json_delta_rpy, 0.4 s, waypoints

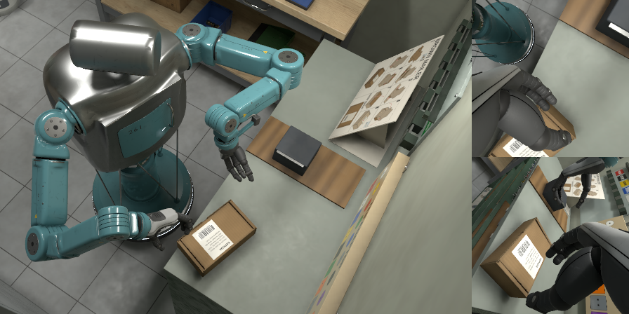R 499 -171 1030, 38 3 -93, 1 100 4, 60, tips 15 9 124, 21 85 125, 4 84 125. L 488 105 1020, 82 -2 -57, 57 -4 82, 45, tips 15 -17 125, 21 -77 126, 4 -77 126. Base. Camera 829 -365 2209, -30 36 -88, 67 74 8

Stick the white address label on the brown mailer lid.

{"right": {"position": {"x": -2.6, "y": -24.7, "z": 14.0}, "rotation": {"roll": -0.1, "pitch": 0.2, "yaw": -0.1}, "thumb": {"thumb_x": -0.6, "thumb_y": 0.3, "thumb_z": -0.2}, "index": {"index_x": -0.3, "index_y": 0.1, "index_z": -0.1}, "middle": {"middle_x": 0.0, "middle_y": -0.3, "middle_z": 0.0}}, "left": {"position": {"x": 0.2, "y": 0.1, "z": -0.5}, "thumb": {"thumb_x": 0.1, "thumb_y": 0.1, "thumb_z": 0.0}, "index": {"index_x": 0.0, "index_y": 0.2, "index_z": 0.0}, "middle": {"middle_x": 0.0, "middle_y": -0.1, "middle_z": 0.0}}, "base": {"forward": -0.1, "left": 0.0, "turn_left": 0.0}}
